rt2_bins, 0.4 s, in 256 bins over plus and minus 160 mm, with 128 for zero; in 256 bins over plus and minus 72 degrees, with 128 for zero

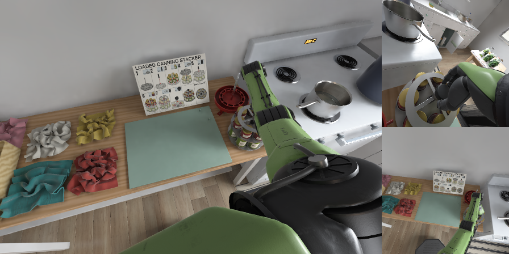R 448 -539 226, 9 2 -100, -88 -47 -9, 41, tips 15 18 125, 24 74 125, 6 73 124, -10 40 58. Base. Head -25 57. Camera 114 -29 886, 49 -23 -84, -42 -91 0

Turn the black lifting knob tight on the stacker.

0 128 128 128 124 133 204 121 128 127 128 128 130 128 129 130 128 128 128 132 128 128 128 128 128
